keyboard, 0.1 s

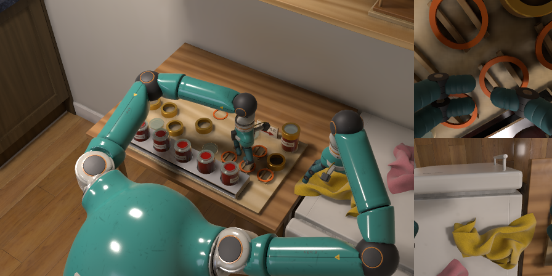R 283 1147 879, 0 100 1, -83 -1 56, 126, tips 0 -75 146, 12 74 147, -12 74 147. L 67 1342 1160, 0 100 1, 28 1 -96, 13, tips 0 15 129, 12 -14 130, -12 -14 130. Base. Camera 1383, -3 73 68, 100 4 0

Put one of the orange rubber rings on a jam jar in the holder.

L> f2 w1
